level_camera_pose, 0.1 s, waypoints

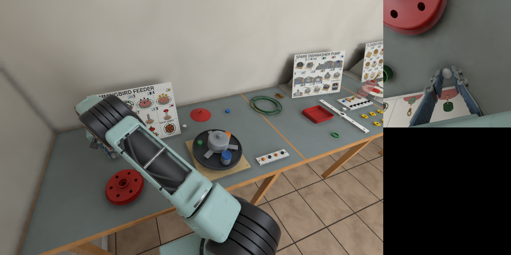R -400 689 494, 1 100 0, -92 1 -38, 23. Base. Camera 728, 0 71 70, 100 0 0
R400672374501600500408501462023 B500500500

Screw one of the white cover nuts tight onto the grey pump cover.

R403669374501600500408501462000
